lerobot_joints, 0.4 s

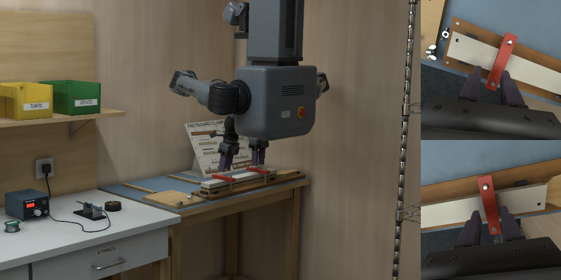R joints 101 69 -120 118 -70 -6 -42, 382 -363 1012, 1 0 -100, 0 -100 0, 36. L joints 98 -12 -110 100 -73 -9 32, 358 -105 1026, 23 1 -97, 17 -98 3, 36. Torso joints 778. Base. Camera -1492 1838 1588, 70 -70 -16, -71 -71 1
{"right_j1.pos": 100.7, "right_j2.pos": 68.8, "right_j3.pos": -119.6, "right_j4.pos": 118.4, "right_j5.pos": -70.3, "right_j6.pos": -6.0, "right_j7.pos": -42.5, "right_grip.pos": 39, "left_j1.pos": 97.7, "left_j2.pos": -12.4, "left_j3.pos": -110.2, "left_j4.pos": 100.0, "left_j5.pos": -72.7, "left_j6.pos": -8.7, "left_j7.pos": 32.2, "left_grip.pos": 38, "t1.pos": 778.3, "forward.pos": 0.0, "left.pos": 0.0, "turn_left.pos": 0.0}

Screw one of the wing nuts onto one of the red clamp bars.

{"right_j1.pos": 102.2, "right_j2.pos": 69.1, "right_j3.pos": -118.9, "right_j4.pos": 118.9, "right_j5.pos": -72.1, "right_j6.pos": -4.8, "right_j7.pos": -42.0, "right_grip.pos": 39, "left_j1.pos": 98.6, "left_j2.pos": 0.0, "left_j3.pos": -112.7, "left_j4.pos": 110.2, "left_j5.pos": -68.8, "left_j6.pos": -5.5, "left_j7.pos": 74.0, "left_grip.pos": 51, "t1.pos": 778.3, "forward.pos": 0.1, "left.pos": -0.1, "turn_left.pos": 0.0}
